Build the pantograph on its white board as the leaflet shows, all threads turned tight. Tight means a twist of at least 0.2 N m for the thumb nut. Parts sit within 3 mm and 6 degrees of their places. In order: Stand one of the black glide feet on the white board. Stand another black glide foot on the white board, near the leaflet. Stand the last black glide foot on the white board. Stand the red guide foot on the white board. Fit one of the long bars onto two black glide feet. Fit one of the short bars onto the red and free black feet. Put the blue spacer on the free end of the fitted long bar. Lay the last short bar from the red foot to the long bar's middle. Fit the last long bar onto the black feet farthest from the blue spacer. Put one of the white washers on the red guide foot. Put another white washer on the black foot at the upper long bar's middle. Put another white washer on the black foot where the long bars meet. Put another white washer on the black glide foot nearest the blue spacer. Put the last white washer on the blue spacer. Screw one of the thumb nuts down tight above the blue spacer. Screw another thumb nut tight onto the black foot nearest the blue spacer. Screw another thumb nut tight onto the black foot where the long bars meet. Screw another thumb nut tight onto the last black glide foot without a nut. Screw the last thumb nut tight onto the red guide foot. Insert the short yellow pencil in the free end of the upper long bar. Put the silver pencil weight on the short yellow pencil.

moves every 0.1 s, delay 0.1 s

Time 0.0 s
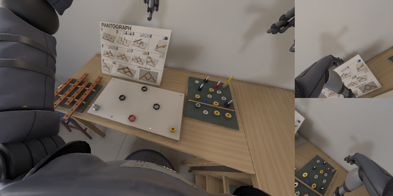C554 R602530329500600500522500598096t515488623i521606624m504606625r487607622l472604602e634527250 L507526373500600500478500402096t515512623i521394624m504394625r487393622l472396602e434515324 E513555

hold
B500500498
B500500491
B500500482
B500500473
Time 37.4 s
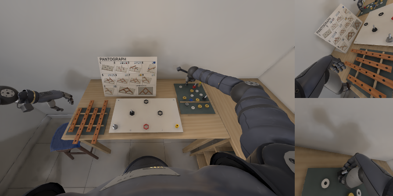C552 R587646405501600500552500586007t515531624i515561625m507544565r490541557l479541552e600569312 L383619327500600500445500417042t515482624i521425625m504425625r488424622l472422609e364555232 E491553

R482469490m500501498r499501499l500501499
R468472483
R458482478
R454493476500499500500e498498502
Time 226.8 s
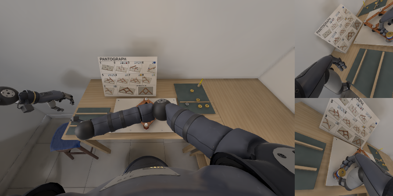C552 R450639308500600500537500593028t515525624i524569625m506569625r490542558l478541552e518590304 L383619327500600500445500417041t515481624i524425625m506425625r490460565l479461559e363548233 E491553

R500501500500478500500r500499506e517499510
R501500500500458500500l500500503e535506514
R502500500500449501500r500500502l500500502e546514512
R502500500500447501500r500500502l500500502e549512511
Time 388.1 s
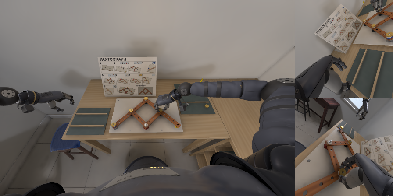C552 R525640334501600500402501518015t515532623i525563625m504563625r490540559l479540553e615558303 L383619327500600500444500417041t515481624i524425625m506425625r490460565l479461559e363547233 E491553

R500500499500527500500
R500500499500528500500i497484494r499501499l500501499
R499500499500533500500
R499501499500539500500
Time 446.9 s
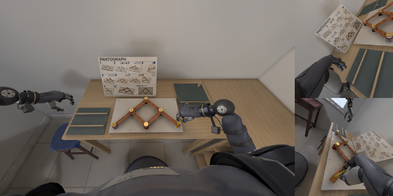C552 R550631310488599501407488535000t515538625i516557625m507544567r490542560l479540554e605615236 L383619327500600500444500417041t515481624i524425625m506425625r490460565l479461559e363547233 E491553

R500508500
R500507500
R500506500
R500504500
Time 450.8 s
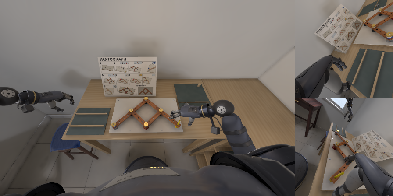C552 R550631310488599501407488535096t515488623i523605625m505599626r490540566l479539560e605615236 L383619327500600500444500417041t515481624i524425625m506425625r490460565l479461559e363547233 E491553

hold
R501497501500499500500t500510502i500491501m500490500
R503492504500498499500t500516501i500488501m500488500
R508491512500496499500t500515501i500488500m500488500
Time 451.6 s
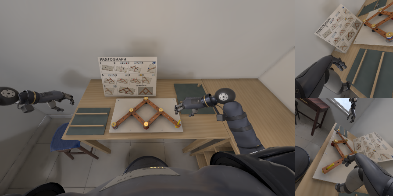C552 R559628325492600501402492519056t515512625i524584626m506583625r490540566l479539560e610610254 L383619327500600500445500417041t515481624i524425625m506425625r490460565l479461559e363547233 E491553

R526502542501486496500t500509500i500489500m500493500e504485545
R526503541501486496500t500502500i500495500m500495500
R526504541501486496500t500502500i500495500m500497500
R523511538500487496500t500502499i500497499
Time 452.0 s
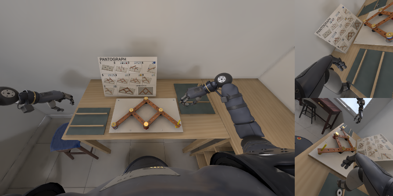C552 R570629343497600500400497497040t515519625i524575626m506574625r490540566l479539560e611603274 L383619327500600500445500417041t515481624i524425625m506425625r490460565l479461559e363547233 E491553

R519520531500490497500t500507499i499495499m500495499r500500497l500500498
R513524520500493498500t500501500i500498500m500499500r499500500l500500499
R506520509i500501500r500500501l500500501
R501513502l500500501
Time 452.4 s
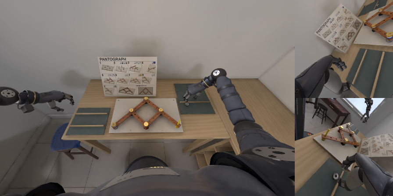C552 R576638353500600499401500485034t515522624i524571625m506572625r490540566l479539559e607601284 L383619327500600500445500417041t515481624i524425625m506425625r490460565l479461559e363547233 E491553

R500508499501500500500
R500505499
hold
R500501500
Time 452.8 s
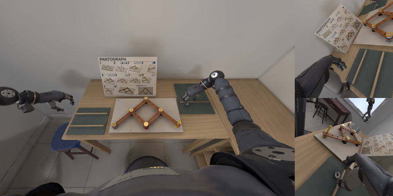C552 R576641353500600500401500485036t515521624i524573625m506572625r490540566l479539560e607601283 L383619327500600500445500417041t515481624i524425625m506425625r490460565l479461559e363547233 E491553

hold
hold
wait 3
R500510500
R500520500500501500500
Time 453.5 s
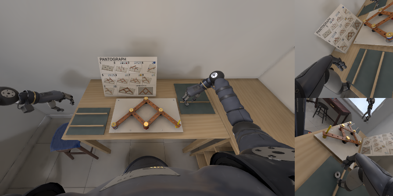C552 R576641353500600500401500485036t515521624i524573625m506572625r490540566l479539560e606602283 L383619327500600500444500417041t515481624i524425625m506425625r490460565l479461559e363547233 E491553

R500521500
R500517500
R500512499
R500506500
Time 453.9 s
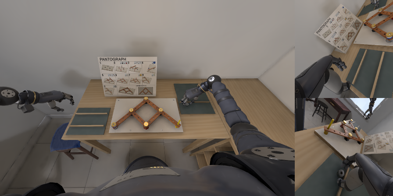C552 R576650353500600500401500486036t515521624i524573625m506572625r490540566l479539560e605604282 L383619327500600500444500417041t515481624i524425625m506425625r490460565l479461559e363547233 E491553

R500502500
hold
Rt500505500i500497500m500496500
Rt500513500i500489500m500488500
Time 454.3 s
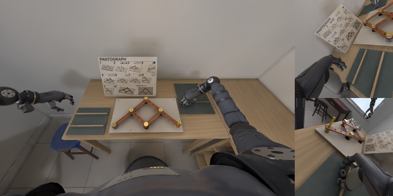C552 R576651353500600500401500486035t515522624i524572625m506572625r490540566l479539560e605604282 L383619327500600500445500417041t515481624i524425625m506425625r490460565l479461559e363547233 E491553

Rm500488500
Rt500505500i500490500m500494500
Rt500499499m500499499
Rt501512496i499496498m500494497r500500498l500500499
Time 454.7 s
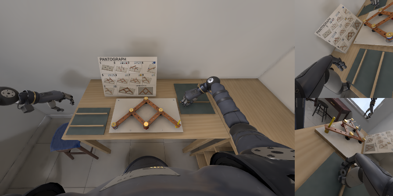C552 R576651353500600500401500486018t515529625i524562626m506563626r490540566l479539560e605604282 L383619327500600500445500417041t515481624i524425625m506425625r490460565l479461559e363547233 E491553

Rt503524492i498493497m499489495r500500497l500500497
Rt503525492l501500497
Rt502522492i499491497r500500497
Rm500489496r500500497l501501498
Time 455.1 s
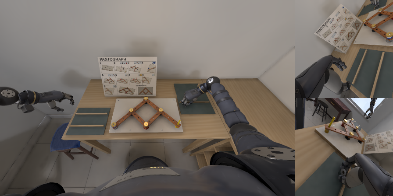C552 R576651353500600500401500486015t515532624i524562625m505562625r490540563l479539557e605604282 L383619327500600500445500417041t515481624i524425625m506425625r490460565l479461559e363547233 E491553

Rt502521493r500500497l501500498
Rr500500497l500500498
Rm500488495r500500497l500500498
hold
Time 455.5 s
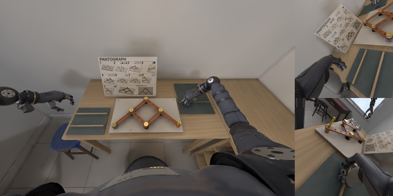C552 R576651353500600500401500486015t515532624i524562625m506563626r491540560l479540554e605604282 L383619327500600500444500417041t515481624i524425625m506425625r490460565l479461559e363547233 E491553

R500496500t501520493i498491497r500501497l500501498
R500491500
R500483500
R499475498r499501499l500501499
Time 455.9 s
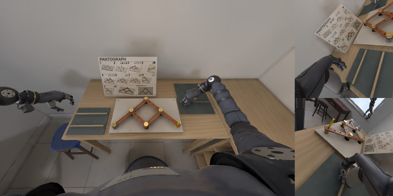C552 R576647353500600500401500486015t515532624i524562625m507563626r491541557l479541552e606603282 L383619327500600500444500417041t515481624i524425625m506425625r490460565l479461559e363547233 E491553

R494465491500502500500
R488460482500504500500
R483466473500505500500t502523491i498490496m499487494r500502499
R479474466500507500500t502525490i498488496m499486494
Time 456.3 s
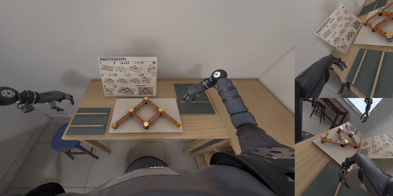C552 R572631345501600501400501491015t515532624i524562625m506563625r490542556l478541551e610602277 L383619327500600500444500417041t515481624i524425625m506425625r490460565l479461559e363547233 E491553

R476479462499508501500t503528488i498487495m499484493e506509472
R475482461499508501500t503529488
R474484461500508500500
R474484461500508500500
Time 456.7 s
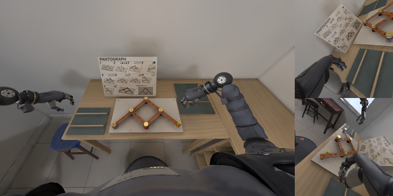C552 R561623328501600501400501504014t515533624i524561625m506563625r490543556l478541551e613605265 L383619327500600500444500417041t515481624i524425625m506425625r490460565l479461559e363547233 E491553

R476485462499508501500
R478488465499507501500
R484493474499505500500t503527489i497488496e496506486
R490497484500503500500
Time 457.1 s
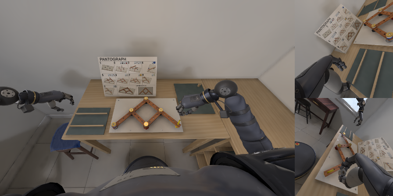C552 R551618313501600500401500514014t515533624i524561625m506563625r490543556l478541551e613608256 L383619327500600500444500417041t515481624i524425625m506425625r490460565l479461559e363547234 E491553

R495500493
R498502497
R499503499499500500500t501519493i499492497m500489495l500501499
Rt501518494
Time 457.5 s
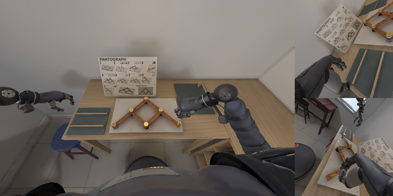C552 R550618311500600500401500515015t515532624i523562625m506563625r490543556l478542551e612608254 L383619327500600500445500417041t515481624i524425625m506425625r490460565l479461559e363547233 E491553

hold
hold
Rt501520493
hold
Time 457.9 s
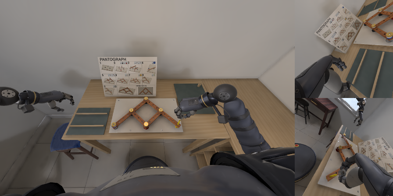C552 R550618311500600500401501515015t515532624i524561624m507563625r490543556l478542551e612608254 L383619327500600500444500417041t515481624i524425625m506425625r490460565l479461559e363547233 E491553

hold
R499502500500500497500t502521492m499488495
R497504500499500493500
R495506501498500488500
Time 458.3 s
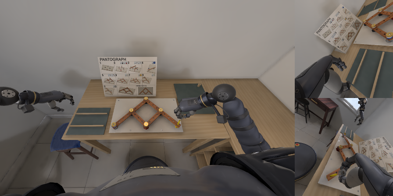C552 R549619311506600499401506515015t515532624i524562624m507563625r490543556l478542551e613608257 L383619327500600500444500417041t515481624i524425625m506425625r490460565l479461559e363547234 E491553

R494507501498500486500e504490527
R495507501498500485500t502522492i499491498m499487495e506485529
R495508501498500485500t503525491i498490497m499486494e503485530
R495508501498500486500t502522492i498491497m499487494e498488530
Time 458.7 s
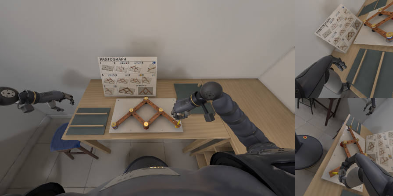C552 R548623311528596496405529515015t515532624i524562625m507563626r490543556l478542551e614602270 L383619327500600500445500417041t515481624i524425625m506425625r490460565l479461559e363547233 E491553

R495508500498501486500t503524490i498490496m499486493e494492528
R496508500498500488500t502522492i499491497m499486494e493495522
R497507500498500492500t502520493i499492497m499488495e494497515
R498505500499500495500e497497509
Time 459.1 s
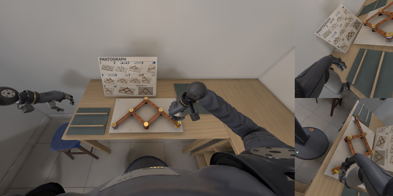C552 R547626311545589493412546514015t515532624i524561625m507563625r490543556l478542551e611600279 L383619327500600500444500417041t515481624i524425625m506425625r490460565l479461559e364547233 E491553

R499504500e501495505
R500504500e504494502
R501503500500500500500e505494502
R501501499
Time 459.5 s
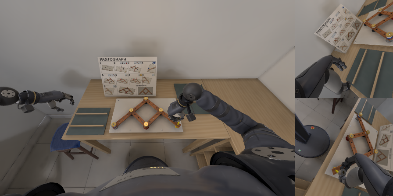C552 R547628312547588493413548514015t515532624i524562625m506563625r490543556l478542551e612597281 L383619327500600500445500417041t515481624i524425625m506425625r490460565l479461559e363547233 E491553

R502500499
R503500499
R504499499500500501500
R504499499501500507500
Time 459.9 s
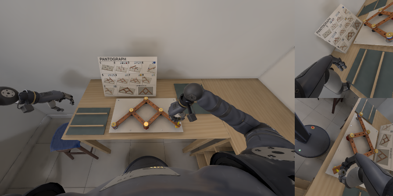C552 R548628311547588493413547514015t515532624i524562625m506563625r490543556l478542551e614596280 L383619327500600500444500417041t515481624i524425625m506425625r490460565l479461559e363547233 E491553

R504499500502500513500
R505500499503500516500
R505500499503500516500
R505500499502500516500t502522492i498491497m499487494
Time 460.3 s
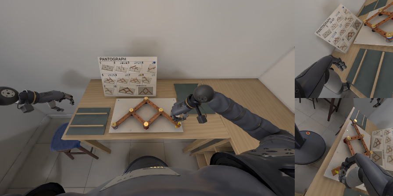C552 R549628311526596496405526515015t515532624i524562625m506563625r490543556l478542551e624590269 L383619327500600500445500417041t515481624i524425625m506425625r490460565l479461559e363547233 E491553

R505500499502500516500t503525491i498490497m499486494
R505501499503500516500t503528489i498488496m499484493
R504502499503500515500t503529488
R503503500501500509500
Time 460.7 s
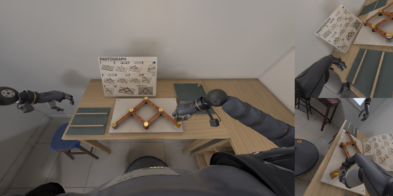C552 R550628311502600500401502515014t515533624i524561625m505562625r490543556l478542551e632580258 L383619327500600500444500417041t515481624i524425625m506425625r490460565l479461559e363547233 E491553

R501503500
R499505500
R499506500
hold
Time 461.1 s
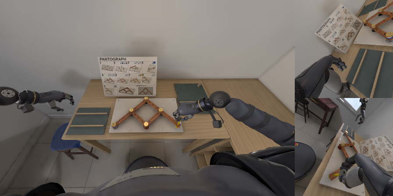C552 R550628311499600500401499516013t515533624i524561625m504563625r490543556l478542551e632580257 L383619327500600500445500417041t515481624i524425625m506425625r490460565l479461559e364547233 E491553

hold
Rt502527489m501483492
hold
hold
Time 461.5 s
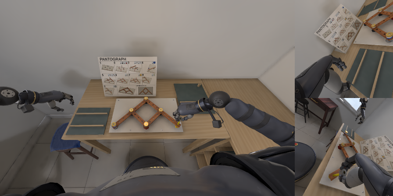C552 R550628311499600501401499516013t515533624i524561624m506563625r490543556l478542551e632580257 L383619327500600500444500417041t515481624i524425625m506425625r490460565l479461559e363547234 E491553

R501500499
R501496499
R500492500500500500500t501523491i498491497m499485494
R499490500t500517494i499494498m500488495
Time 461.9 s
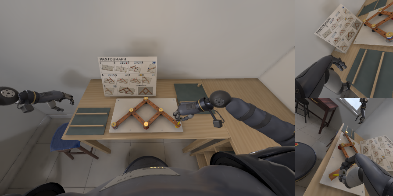C552 R550626311500600500401500516013t515533624i524560624m506563625r490543556l478542551e633579257 L383619327500600500444500417041t515481624i524425625m506425625r490460565l479461559e363547233 E491553

R499493499
Ri499494498m500488495
Rt500517494
hold
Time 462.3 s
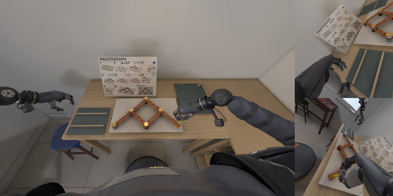C552 R550624311500600500401500516014t515532624i524561625m506563626r490543556l478542551e633578257 L383619327500600500444500417041t515481624i524425625m506425625r490460565l479461559e363547233 E491553

hold
R498500500499500496500t500519494
R497500500499500492500
R495501501498500489500
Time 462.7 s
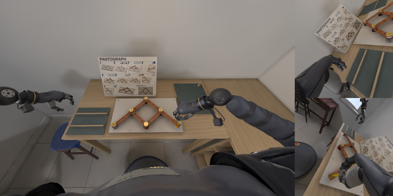C552 R549625311506600499401506515014t515532624i524561625m506563626r490543556l478542551e632580260 L383619327500600500445500417041t515481624i524425625m506425625r490460565l479461559e363547233 E491553

R495502501497500486500
R495501501498500485500
R494501501498500485500t501521492i498493498m499486494
R494502500498500485500t501523491i498492497m499485493
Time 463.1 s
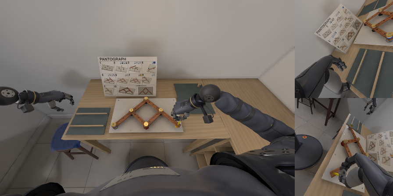C552 R548625311527596496405528515014t515533624i524561625m506563626r490543556l478542551e623589272 L383619327500600500445500417041t515481624i524425625m506425625r490460565l479461559e363547233 E491553

R495503501498500485500t501526489i498490496m500484492
R496503501498500488500t501522492i499492497m500486493
R497503500498500491500t500519493i499494498m500487494
R498503500499500495500t500518493
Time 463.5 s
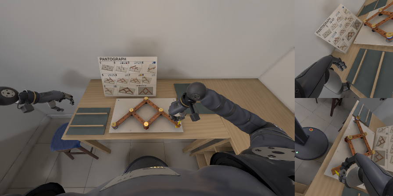C552 R547626311545589493412546514014t515533624i524560624m506563625r490543556l478542551e615594281 L383619327500600500444500417041t515481624i524425625m506425625r490460565l479461559e364547233 E491553

R499504500500500498500t500518494m500488495
R500503499500500499500
R500503499t501519493m500487494
R501502500
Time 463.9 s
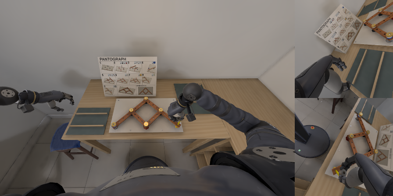C552 R547628311547588493413548514014t515532624i524560624m507563625r490543556l478542551e614595282 L383619327500600500445500417041t515481624i524425625m506425625r490460565l479461559e363547233 E491553

R503500500
R504499499
R504500499500500501500
R504500499501500507500
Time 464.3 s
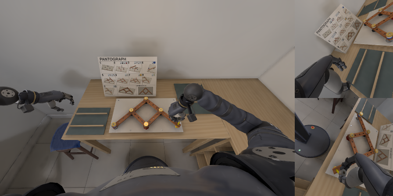C552 R548628311547588493413547514014t515532624i524560624m507563625r490543556l478542551e615594281 L383619327500600500445500417041t515481624i524425625m506425625r490460565l479461559e363547233 E491553

R504499499502500513500
R505499499503500516500
R505500499503500516500
R505500499502500516500t501522492i499493498m498486494
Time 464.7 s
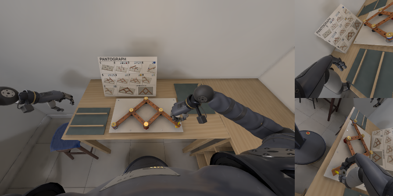C552 R549628311526596496405526515014t515532624i524560624m507563625r490543556l478542551e625587270 L383619327500600500444500417041t515481624i524425625m506425625r490460565l479461559e363547233 E491553

R504500499502500516500
R504501499503500516500t502525491i498492498m499485493
R505502500503500515500t503527489i498491497m500483492e514476478
R503503500501500509500t503528488i498490496
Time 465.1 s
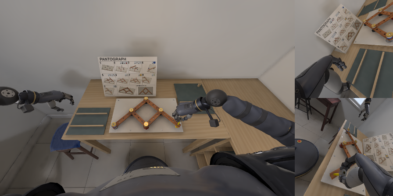C552 R550628311502600500401502515014t514533624i523560625m506563625r490543556l478542551e634576259 L383619327500600500444500417041t515481624i524425625m506425625r490460565l479461559e363547233 E491553

hold
R500505500t503527489
R500506500
hold
